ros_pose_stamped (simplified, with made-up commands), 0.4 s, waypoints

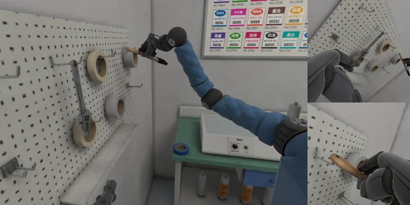R 571 -538 682, 59 -25 -77, 36 -77 53, 17, tips 20 63 112, 28 95 126, 6 98 125, -12 33 67. L 389 102 542, -18 -98 -13, -98 18 -3, 96, tips 17 13 122, 29 -106 123, 6 -107 125, -18 -107 121. Camera 334 275 762, 22 -92 -33, -97 -23 -1
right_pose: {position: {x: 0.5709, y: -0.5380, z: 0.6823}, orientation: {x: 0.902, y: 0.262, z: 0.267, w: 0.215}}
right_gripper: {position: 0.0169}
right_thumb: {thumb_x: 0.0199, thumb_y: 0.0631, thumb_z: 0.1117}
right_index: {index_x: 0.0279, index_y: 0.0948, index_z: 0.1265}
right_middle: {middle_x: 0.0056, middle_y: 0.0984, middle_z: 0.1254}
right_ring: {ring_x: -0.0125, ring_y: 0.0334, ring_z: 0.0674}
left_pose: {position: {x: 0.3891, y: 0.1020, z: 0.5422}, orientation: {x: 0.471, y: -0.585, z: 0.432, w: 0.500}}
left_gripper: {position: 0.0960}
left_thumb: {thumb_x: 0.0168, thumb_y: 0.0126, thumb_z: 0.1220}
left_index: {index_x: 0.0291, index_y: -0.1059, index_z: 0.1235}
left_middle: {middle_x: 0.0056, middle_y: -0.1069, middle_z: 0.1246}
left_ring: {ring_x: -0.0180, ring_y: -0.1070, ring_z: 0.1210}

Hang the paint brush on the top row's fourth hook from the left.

right_pose: {position: {x: 0.5756, y: -0.5376, z: 0.6741}, orientation: {x: 0.902, y: 0.261, z: 0.269, w: 0.214}}
right_gripper: {position: 0.0020}
right_thumb: {thumb_x: 0.0214, thumb_y: 0.0702, thumb_z: 0.1068}
right_index: {index_x: 0.0271, index_y: 0.0849, index_z: 0.1278}
right_middle: {middle_x: 0.0056, middle_y: 0.0929, middle_z: 0.1254}
right_ring: {ring_x: -0.0122, ring_y: 0.0335, ring_z: 0.0674}
left_pose: {position: {x: 0.3889, y: 0.1019, z: 0.5423}, orientation: {x: 0.470, y: -0.585, z: 0.432, w: 0.500}}
